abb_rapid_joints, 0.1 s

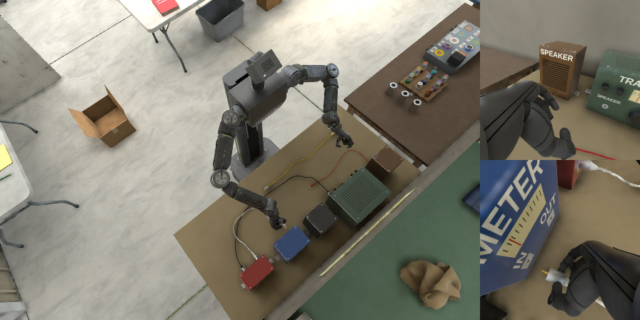R joints 71 54 -96 83 67 -50 143, 596 -305 43, 43 58 -69, 2 -77 -64, 5, tips 14 26 90, 16 50 92, 5 38 53, -8 37 46, -19 35 42. L joints 13 63 -39 125 5 -56 127, 503 250 112, 50 -50 -71, -71 -71 0, 19, tips 13 -17 90, 14 -61 92, 6 -36 62, -8 -33 55, -18 -32 49. Torso joints 799. Base. Camera 808 -574 1674, -38 19 -91, 63 77 -10
T_ROB_R: MoveAbsJ [71.1,54.2,-96.0,82.8,67.3,-50.4,143.2], vmax, fine, tool0;
T_ROB_R: g_MoveTo 5.4;
T_ROB_R: Set_thumb [13.8,25.9,90.3];
T_ROB_R: Set_index [16.5,50.2,91.7];
T_ROB_R: Set_middle [5.3,37.7,52.7];
T_ROB_R: Set_ring [-8.4,36.5,46.5];
T_ROB_R: Set_little [-18.6,35.4,42.2];
T_ROB_L: MoveAbsJ [13.1,63.3,-39.4,124.8,4.8,-55.8,126.9], vmax, fine, tool0;
T_ROB_L: g_MoveTo 19.3;
T_ROB_L: Set_thumb [13.2,-16.8,90.1];
T_ROB_L: Set_index [13.7,-61.3,91.6];
T_ROB_L: Set_middle [5.5,-36.3,62.2];
T_ROB_L: Set_ring [-8.1,-33.4,55.3];
T_ROB_L: Set_little [-18.2,-32.4,49.4];
Set_torso [798.8];
Set_base [0.0,0.0,0.0];

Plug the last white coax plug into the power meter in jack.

T_ROB_R: MoveAbsJ [70.2,51.7,-95.6,78.3,68.0,-49.5,142.8], vmax, fine, tool0;
T_ROB_R: g_MoveTo 0.0;
T_ROB_R: Set_thumb [17.8,46.9,78.3];
T_ROB_R: Set_index [19.2,31.7,79.3];
T_ROB_R: Set_middle [5.3,37.6,52.8];
T_ROB_R: Set_ring [-8.5,36.3,46.8];
T_ROB_R: Set_little [-18.3,35.4,42.1];
T_ROB_L: MoveAbsJ [13.0,63.3,-39.4,124.9,4.7,-55.8,127.0], vmax, fine, tool0;
T_ROB_L: Set_thumb [13.2,-16.9,90.0];
T_ROB_L: Set_index [13.6,-61.8,91.6];
T_ROB_L: Set_middle [5.5,-36.3,62.1];
T_ROB_L: Set_ring [-8.1,-33.3,55.3];
T_ROB_L: Set_little [-17.9,-32.4,48.7];
Set_base [-0.1,-0.2,0.0];
